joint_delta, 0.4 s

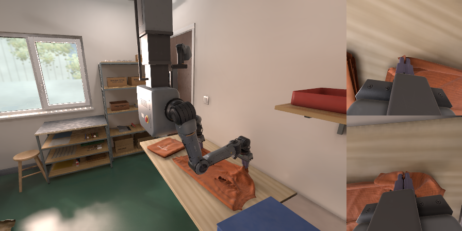R joints 13 -2 0 91 -1 -88 -6, 563 -224 904, 28 4 -96, 13 -99 0, 7. L joints 65 42 -95 96 -60 -34 147, 492 223 872, 27 4 -96, 17 -99 0, 4. Torso joints 523. Base. Camera -357 -954 1587, 42 87 -27, 90 -44 -2

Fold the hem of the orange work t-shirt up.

R380482526649488548481499 L484541471612554379506499 B500500500
